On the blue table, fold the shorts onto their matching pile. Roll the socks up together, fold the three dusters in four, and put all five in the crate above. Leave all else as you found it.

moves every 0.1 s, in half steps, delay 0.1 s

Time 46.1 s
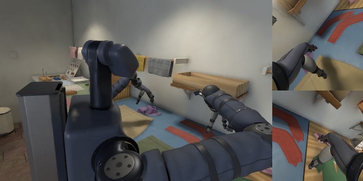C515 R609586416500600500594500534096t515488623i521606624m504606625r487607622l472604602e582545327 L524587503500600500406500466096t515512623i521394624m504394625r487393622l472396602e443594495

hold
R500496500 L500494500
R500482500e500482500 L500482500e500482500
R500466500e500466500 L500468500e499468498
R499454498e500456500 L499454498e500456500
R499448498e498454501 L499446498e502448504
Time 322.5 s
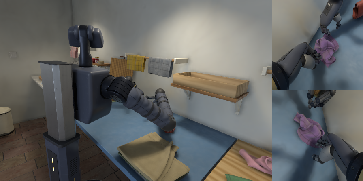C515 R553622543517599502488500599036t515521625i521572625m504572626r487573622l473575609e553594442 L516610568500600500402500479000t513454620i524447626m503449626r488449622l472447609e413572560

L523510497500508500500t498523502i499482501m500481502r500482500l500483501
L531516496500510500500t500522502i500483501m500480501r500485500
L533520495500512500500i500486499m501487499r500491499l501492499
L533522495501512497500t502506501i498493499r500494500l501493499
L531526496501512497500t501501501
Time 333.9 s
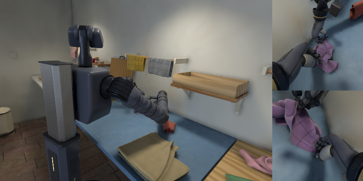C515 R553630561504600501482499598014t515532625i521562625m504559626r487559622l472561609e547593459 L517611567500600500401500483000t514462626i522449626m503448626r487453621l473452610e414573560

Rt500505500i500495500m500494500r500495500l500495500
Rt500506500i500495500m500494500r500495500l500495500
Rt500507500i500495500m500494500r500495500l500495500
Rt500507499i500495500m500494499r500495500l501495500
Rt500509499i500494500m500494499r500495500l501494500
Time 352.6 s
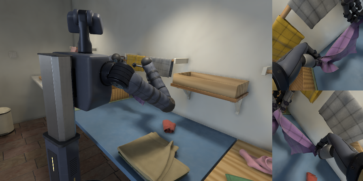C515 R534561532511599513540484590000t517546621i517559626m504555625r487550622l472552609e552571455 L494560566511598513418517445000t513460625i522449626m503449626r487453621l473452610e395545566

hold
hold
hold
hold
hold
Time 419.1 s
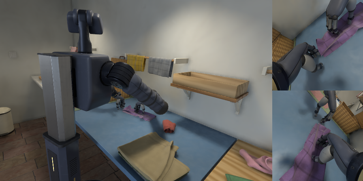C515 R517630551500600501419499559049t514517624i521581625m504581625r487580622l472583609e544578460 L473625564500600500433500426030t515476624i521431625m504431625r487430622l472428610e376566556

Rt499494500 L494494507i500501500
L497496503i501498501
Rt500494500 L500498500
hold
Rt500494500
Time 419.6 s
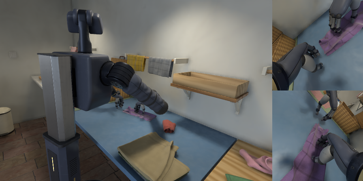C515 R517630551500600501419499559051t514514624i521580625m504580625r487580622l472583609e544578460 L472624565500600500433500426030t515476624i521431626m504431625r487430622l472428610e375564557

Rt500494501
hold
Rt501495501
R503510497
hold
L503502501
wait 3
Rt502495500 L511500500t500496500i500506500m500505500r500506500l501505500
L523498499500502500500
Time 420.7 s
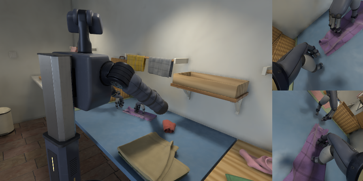C515 R517630551500600501419499559052t514513624i521580625m504580625r487580622l472583609e544578460 L473624565500600500433500426029t515475624i521432626m504431625r487431622l472429610e376564557

L536496498502504499500t500496500i500506500m500505500r500506500l500505500
L543496499t500496500m500504500l500504500
Rt501497500 L547500498501502497500t500498500i500502500m500501500
Rt501497501 L546504496501502497500t500492498i500505498m500503499
L542514496502502499500t500499500i500501500m500501500
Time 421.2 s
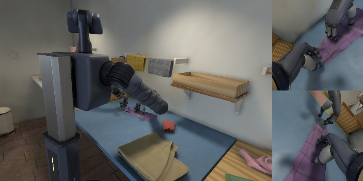C515 R517630551500600501419499559053t515512624i521580625m504580625r487580622l472583609e544578460 L484624564502600501431502428016t516469624i521439625m504437625r487437622l472435610e386567557

L536520498t499500500i500499500
Rt501497500 L523522499
L509520501
Rt501497500
Rt501498500 L500506500
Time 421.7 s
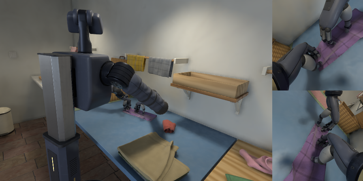C515 R517630551500600501419499559053t515513624i521580625m504580625r487580622l472583609e544578460 L489629564502600502431502428016t515469624i521438625m504438625r487437622l472435610e391570556

hold
hold
R501512497
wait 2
L501502502
L501504502
hold
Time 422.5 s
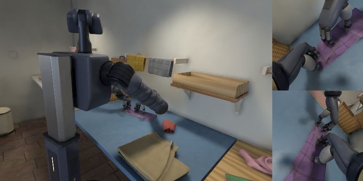C515 R517630551500600501419499559053t515513624i521580625m504580625r487580622l472583609e544578460 L489629564502600502431502428016t515469624i521438625m504438625r487437622l472435610e391570556

R501510497t501499500
L503502501
L502504499
Rt501499501 L500504500
hold
hold
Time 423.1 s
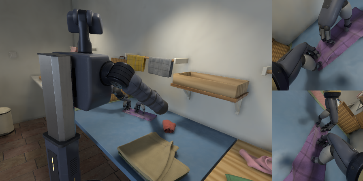C515 R517630551500600501419499559053t515513625i521580625m504580625r487580622l472583609e544578460 L489630564502600502431502428016t515469624i521438625m504438625r487437622l472435610e391570556

Rt501500500
L502502504t501510501i500491500m500491500r500491500l500492500
L504502505t501521500i500482500m500483500r501487500l500487500
L504504505t501533499i500477500m500477500r501481500l498476499
L504504505t501540496i500474500m500474500r500477500l500478498
L504504505t500538494i500481500m500479500l501482496
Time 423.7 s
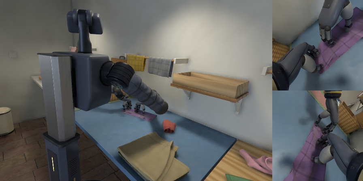C515 R518630551500600501419499559052t515513624i521580625m504581625r487580622l472583609e544578460 L489630565502600502431503428056t516490624i521419626m504419626r488421622l471417610e392570556

L505504507t500523495i500486499m500484499r500484499l502492497
L507504506t501498501i500495499m500491499r500491499l500494497
L506502504t499487504i500498500m500494499
L506504504t499487504
L505504507l499496498
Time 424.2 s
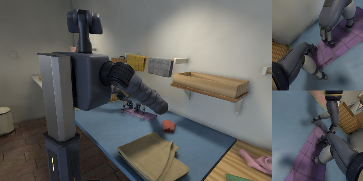C515 R518630551500600501419499559052t515513624i521580625m504580625r487580622l472583609e544578460 L490630566502600502431502428095t516509623i521401625m504399625r488402621l473405607e393570556

L505504507m501500500
L505506507t499498501
L504506505m500501501
L504506505m500502501
L505504507t500497501
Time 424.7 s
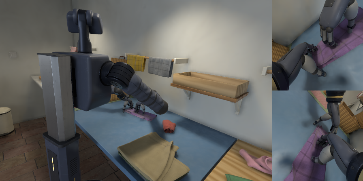C515 R518630551500600501419499559052t515513624i521580625m504580625r487580622l472583609e544578460 L492631567502600502431503428091t515506624i521402626m504399625r488401621l473405607e394570555

R501512497 L505506507t500497500m500501501
L505506507
L505506507
L505506507
L505506507
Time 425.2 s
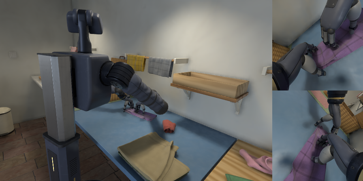C515 R518630550500600501419499559052t515513624i521580625m504580625r487580622l472583609e544578460 L493630568502600502431503428087t515504624i521402626m504403625r488401621l473405607e395570556

L505506507m499498500
L507506506
Rt502500501m500499501 L505506507
L505506507t501500500
L505506507m500498500
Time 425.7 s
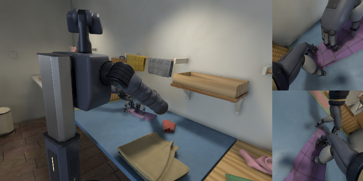C515 R518630550500600501419499559052t515514625i521580625m504580626r487580622l472583609e544578460 L494631569502600502431503428087t515504624i521402626m504403625r488401621l473405607e396570556

L505506507m500497500
Rt502499500 L503506507
Rm500500499 L502504506
hold
hold
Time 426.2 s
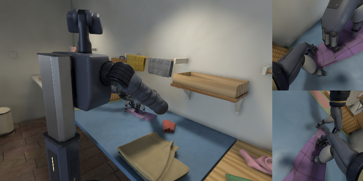C515 R518630551500600502419499559052t515513625i521580625m504580625r487580622l472583609e544578460 L495631570502600502431503428088t515505624i521402626m504402625r488401621l473405607e397570556

Rt502499500
Lt500500501
hold
L501500502
L499490503t499500500
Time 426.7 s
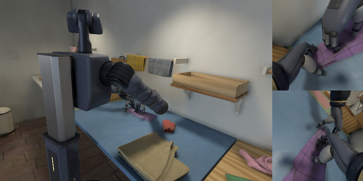C515 R518630551500600501419499559051t515514624i521580625m504580625r487580622l472583609e544578460 L495631570502600502431503428088t515505625i521402626m504401625r488401621l473405607e397570556

L499482503
Rm500501501 L501478502m500501500
Rt501499500 L500482500t500500499
R501510497 Lm500502500
hold
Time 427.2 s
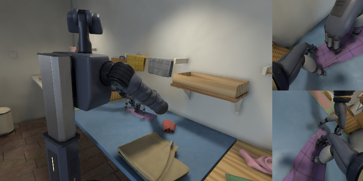C515 R518630551500600501419499559052t515513624i521580625m504580625r487580622l472583609e544578460 L495626571502600502431503428088t515504625i521402626m504401625r488401621l473404607e396568557

R499512498
hold
Rm500502500 L491492504502504499500t500491500i500508500m500508500r500509500l500509503
L470478511503508497500t500487500i500511500m500512500r500513500l500512503
L455466517504512494500t500487500i500511500m500512500r500512500l500512502
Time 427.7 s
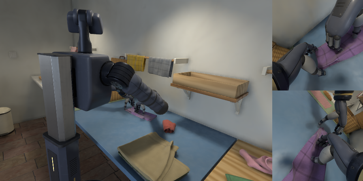C515 R518630551500600501419499559052t515513624i521580625m504580625r487580622l472583609e544578460 L492624572503600503429504430074t515497624i521409626m504408625r488409621l473414610e392567558

L447462518506514493500t500488500i500510500m500512500r500511500l499500499
L445460519506516493500t500495500i500504500m500505500r500505500
R501510497 L447460518504516494500t500496500i500504500m500505500r500505500l499500499e426460505
L447460518504514494500t500501500i500500499m500501500e429458502
L447462518504514494500t500494500i500504500m500502500l500503500
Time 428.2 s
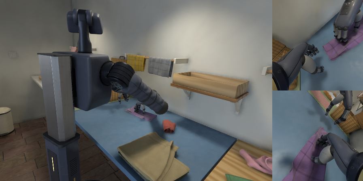C515 R518630551500600501419499559052t515513624i521580625m504581625r487580622l472583609e544578460 L477612576510599508420513441054t515487624i521418626m504419625r488419621l472417609e372558559

R498512496 L454466515504512494500t500499500
L468474511502510495500t500494500i500504500m500502500
L481486506501506497500t500501500i500501500m500501500
R501512497
Rt501500501 L501502502
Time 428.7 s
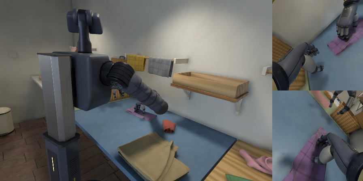C515 R518630551500600501419499559052t515513624i521580625m504581625r487580622l472583609e544578460 L469606579515598509417517448049t515485624i521421625m504421625r488420621l472418609e362552557

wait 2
Rt500504500i500495500m500495500r500495500l500495500
R501510497
Rt500504500m500495500r500495500l500495500
R499512498t500505500i500496500m500495500r500495500l500495500
Ri500496500m500495500r500495500l500495500
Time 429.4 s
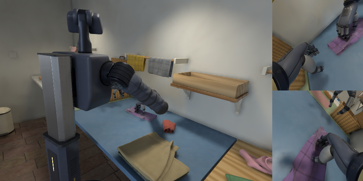C515 R518630550500600501419499559046t515515625i521576625m504576625r487575622l472577609e544578460 L469607579514599509417517448050t515485624i521421625m504421625r488420621l472418609e362552557

Ri500496500m500495500r500495500l500495500
Rt500506500i500496500m500495500r500494500l501495500
Ri500496500m500495500r500494500l501495500
R499510498i500496500m500495500r500494500l500495500
Rt500502500i500496500m500495500r500494500l500495500
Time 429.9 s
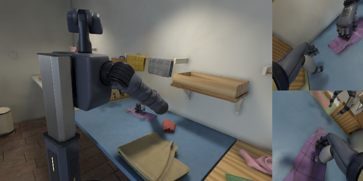C515 R518630550500600501419499559039t514515625i521569625m504569625r487567622l473569609e544578460 L469606579514599509417517448050t515485624i521421625m504421625r488420621l472418609e362552557

Ri500496501m500495500r500494500l500495500
R498512501i500496501m500495500r500494500l500495500
Ri500495500m500495500r500494500l500495500
Ri500493500m500495500r500494500l500495500
Ri500493500m500495500r500494500l500495500
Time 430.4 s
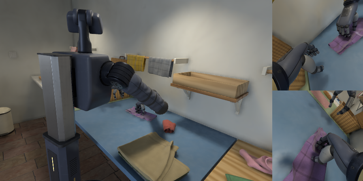C515 R518630550500600501419499559033t515514625i521564626m504562625r487557622l472562609e544578460 L469606579515599509417517448050t515485624i521421625m504421625r488420621l472418609e362552557

Ri500493500m500495500r500494500l500495500
R501512497i500492500m500494500r500494500l500494500
Ri500492499m500494500r500494499l500494500
Ri500491499m500494500l500494500
Ri500492498m500494500l501495500
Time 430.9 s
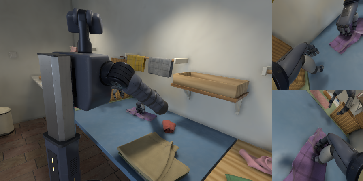C515 R517630551499600502419498559023t515515625i521554626m504553626r487548622l472553609e544578460 L469607579515599509417517448050t515485624i521421625m504421625r488420621l472418609e362552557

Rm500494500r500499500
Rt501515499i500496499m500498499
Rt502523496i499493497m500497498
Rt502530493i499490495m501495497
Rt502525494i499490496m501494498
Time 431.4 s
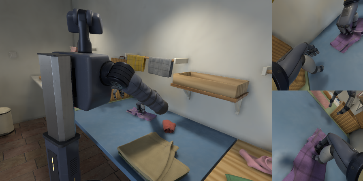C515 R518630550500600501419499559003t515528624i521545624m504547624r487547621l473549609e544578460 L469606579514599509417517448050t515485624i521421625m504421625r488420621l472418609e362552557

Rt502519495
hold
Rt501521494i495493497
hold
hold
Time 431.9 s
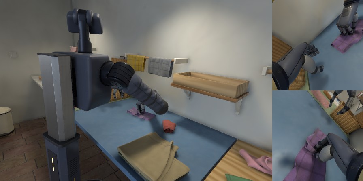C515 R518630551500600502419499559000t516530624i524544624m505546625r487547621l473549609e544578460 L469607579514599509417517448050t515485624i521421625m504421625r488420621l472418609e362552557

Ri498492496
Ri499491496
hold
hold
hold
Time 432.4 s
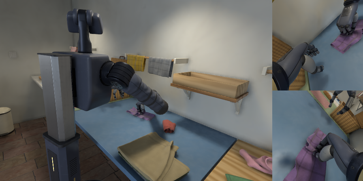C515 R518630550500600502419499559000t515530624i518545624m505546625r487547621l473549609e544578460 L469606579514599509417517448050t515485624i521421625m504421625r488420621l472418609e362552557

hold
hold
hold
R499512498
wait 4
R499504498
R499494498
R501478497
R501462497
R501454497
R501448497
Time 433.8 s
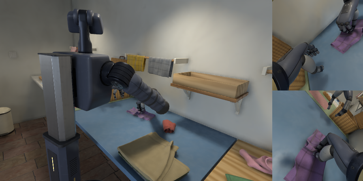C515 R518625550499600501419499559000t515530624i518545624m505546625r487547621l473549609e546576459 L469607579514599509417517448050t515485624i521421625m504421625r488420621l472418609e362552557

R503448497
R503452497
R501470497
R499490498
hold
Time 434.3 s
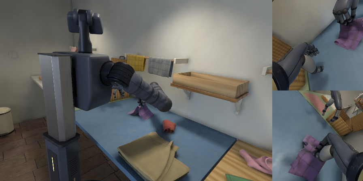C515 R518614549499600501419499559000t515530624i518545624m505546625r487547621l473549609e549573459 L469607579514599509417517448050t515485624i521421625m504421625r488420621l472418609e362552557

hold
hold
R500478496500504500500
R501454493500506500500
R501446493498506501500
R501448493498506501500
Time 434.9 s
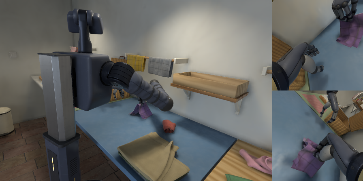C515 R519606548499600501422499562000t515530624i518545624m505546625r487547621l473549609e551570458 L469607579514599509417517448050t515485624i521421625m504421625r488420621l472418609e362552557

R501450493499506498500
R501450493499506498500
R502456495498506501500
R502464495498504501500
R500474496
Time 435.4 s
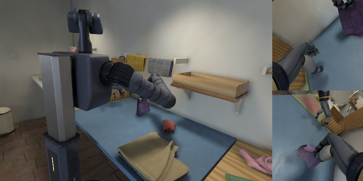C515 R519593546499600500425500566000t515530624i518545624m505546625r487547621l473549609e554566458 L469607579514599509417517448050t515485624i521421625m504421625r488420621l472418609e362552557

R500484496500502500500
R499492498
hold
R500500500
hold
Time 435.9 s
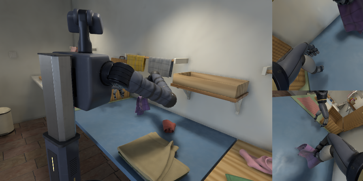C515 R519591546500600500426500567000t515530624i518545624m505546625r487547621l473549609e555565458 L469607579514599509417517448050t515485624i521421625m504421625r488420621l472418609e362552557

hold
hold
hold
hold
hold
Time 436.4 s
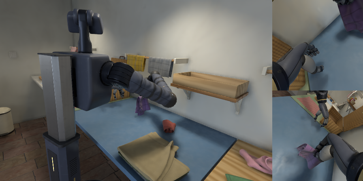C515 R519591546499600500425500567000t515530624i518545624m505546625r487547621l473549609e555565458 L469607579514599509417517448050t515485624i521421625m504421625r488420621l472418609e362552557

hold
hold
hold
hold
hold
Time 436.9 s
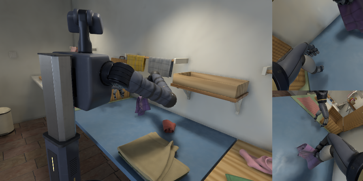C515 R519591546499600500425500567000t515530624i518545624m505546625r487547621l473549609e555565458 L469607579514599509417517448050t515485624i521421625m504421625r488420621l472418609e362552557

hold
hold
hold
hold
hold
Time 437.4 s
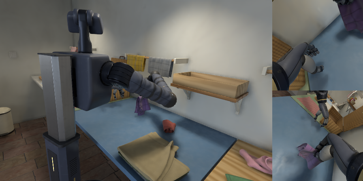C515 R519591546499600500425500567000t515530624i518545624m505546625r487547621l473549609e555565458 L469607579514599509417517448050t515485624i521421625m504421625r488420621l472418609e362552557

hold
hold
hold
R501494497500502500500
R502486495500506500500
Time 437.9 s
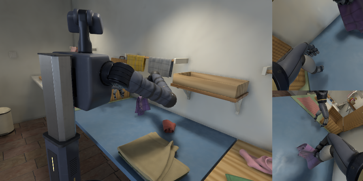C515 R519591546499600500426500567000t515530624i518545624m505546625r487547621l473549609e555565458 L469607579514599509417517448050t515485624i521421625m504421625r488420621l472418609e362552557

R501478493503508501500
R502474490503510501500
R504470488503512501500
R504462488503514503500
R505456485503518503500e517482480
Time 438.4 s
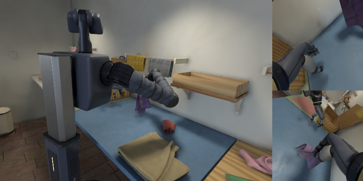C515 R520583543498600503433497575000t514530624i518545624m505546625r487547621l473549609e557563454 L469607579514599509417517448050t515485624i521421625m504421625r488420621l472418609e362552557

R506452482503520503500
R509446479503522503500
R510440476504524505500
R508432473506526504500
R511426469505528502500
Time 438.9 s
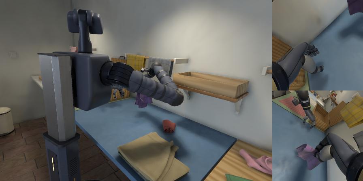C515 R522567537496600508452491587000t514530624i518545624m505546625r487547621l473549609e562558448 L469607579514599509417517448050t515485624i521421625m504421625r488420621l472418609e362552557

R514420466506530504500
R517416463508528503500
R520412459509528501500
R522414458509528501500
R525416457510528502500
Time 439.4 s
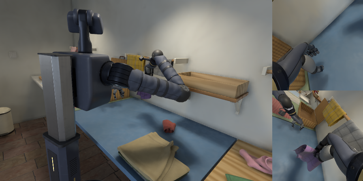C515 R527544527497599517478483596000t514530624i518545624m505546625r487547621l473549609e567548441 L469607579514599509417517448050t515485624i521421625m504421625r488420621l472418609e362552557

R526416454510528502500
R530418453507528501500
R535420453507528501500
R539424453509528501500
R543428452509526501500
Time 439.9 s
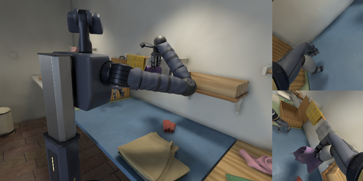C515 R535524516501597525502475597000t513530624i518545624m505546625r487547621l473549609e570539434 L469607579514599509417517448050t515485624i521421625m504421625r488420621l472418609e362552557

R547430452506526500500
R552432452506528498500
R556438453506528498500
R561442453504528498500
R567448452504528498500
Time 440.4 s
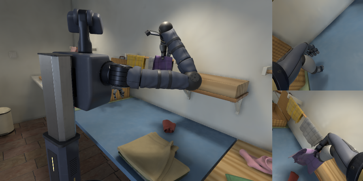C515 R552504502510595530529468590000t513531624i518545624m505546625r487547621l473549609e571528425 L469607579514599509417517448050t515485624i521421625m504421625r488420621l472418609e362552557

R572454455506526498500
R575458458505526496500
R578462459505526496500
R581468461506524498500
R585472464504522498500
